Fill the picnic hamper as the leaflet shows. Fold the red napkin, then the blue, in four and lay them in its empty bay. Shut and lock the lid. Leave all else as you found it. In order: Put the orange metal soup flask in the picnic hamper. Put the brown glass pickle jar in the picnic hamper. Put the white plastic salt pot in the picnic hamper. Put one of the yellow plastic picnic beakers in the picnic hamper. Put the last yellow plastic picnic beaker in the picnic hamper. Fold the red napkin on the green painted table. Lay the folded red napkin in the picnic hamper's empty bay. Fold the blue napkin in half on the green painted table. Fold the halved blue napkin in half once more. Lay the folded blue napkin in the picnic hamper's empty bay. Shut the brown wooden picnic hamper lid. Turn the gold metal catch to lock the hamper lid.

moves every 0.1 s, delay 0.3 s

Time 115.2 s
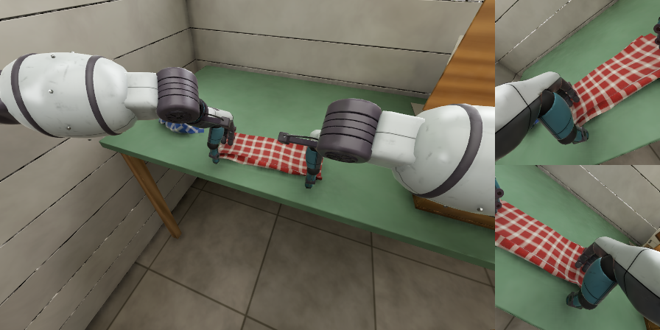C546 R547604342501600501533498594069t521513653i530602655m506602655e641550265 L482603365500600500467500406069t521487653i530397655m505397655e361537310

R495499485 L495498484
R494498483t500501500 L494498484
R495492485e501494500 L494493485
R495484488e500489502 L496485487
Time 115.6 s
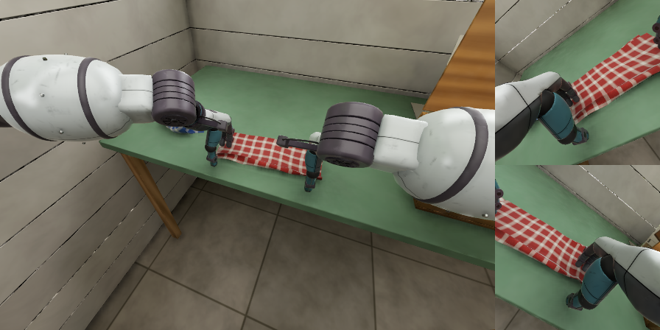C546 R546603339500600502533498594071t521512653i530603654m506603654e641550264 L480602361500600500467500406070t521487653i530397655m505397655e359537308

R497476494e498485504 L500475491
R497472501500499500500 L504471495500501500500
R497476509500493500500 L508476498500507500500
R497484515499485500500 L511485499499514500500
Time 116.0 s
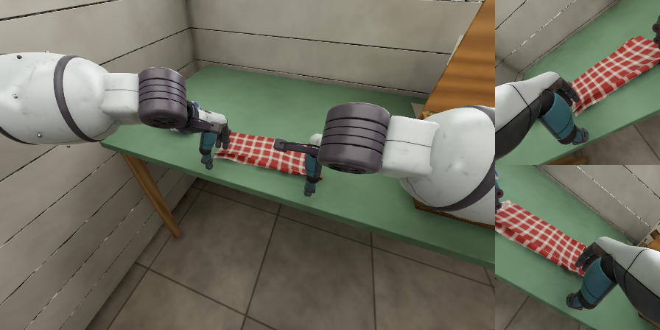C546 R543599333500600502533498594070t521513653i530603654m506603654e642548264 L478598355500600500467500406070t521487653i530397655m505397655e356537305

R496490519499481500500 L513490499499518500500e502493501
R495492521500481500500 L515492499500519500500
R495492522500481500500 L516492498500520499500
R495493523500481501500e502495498 L517493498499520499500
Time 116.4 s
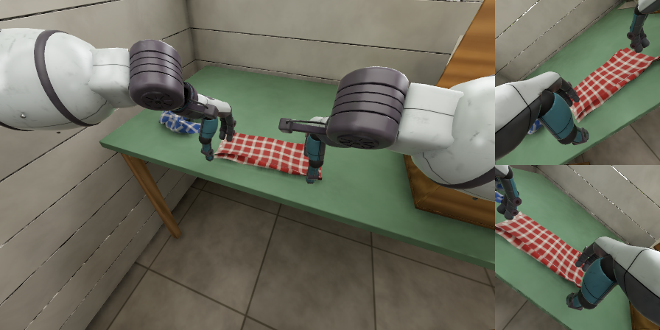C546 R542590337501600501519499598070t521513653i530603654m506603654e642543265 L482589354500600500454500411070t521487653i530397655m505397655e356534305

R495493523500481501500 L517493498500519499500
R495493523500481501500 L517493498500519500500
R495494523500481501500 L517493498499519500500
R495494523500480501500 L517493498499519499500
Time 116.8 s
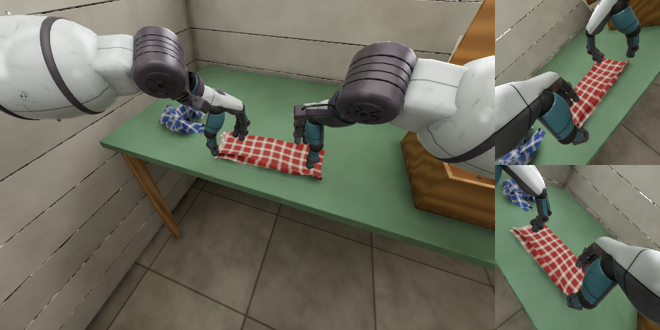C546 R540586347501600501491499600070t521513653i530603654m506603654e643541264 L489585353500600500430500428070t521487653i530397655m505397655e358532307

R495494523500480501500 L517493498500519499500e511497510
R494493523500481501500 L517493498500519499500e513494511
R494493522500481501500 L517493498499518500500
R495493523501481501500 L517493498499518499500
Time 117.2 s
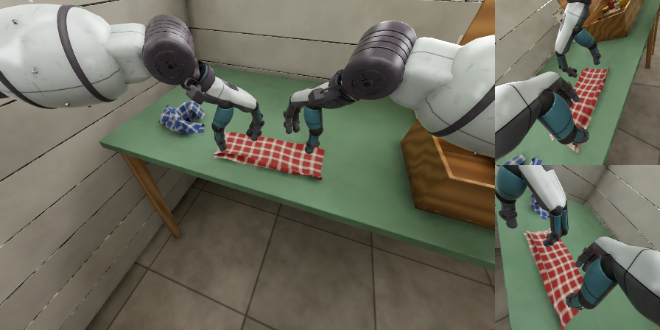C546 R538583356500600500463500593070t521513653i530603654m506603654e641540266 L496582352500600500413500451070t521487653i530397655m505397655e362531311

R495494523500481500500 L517493498500519499500
R495493523500481500500e486499516 L516493499500519500500
R494493522500481501500 L516493498499519500500
R494493522500482501500 L517493497499519500500
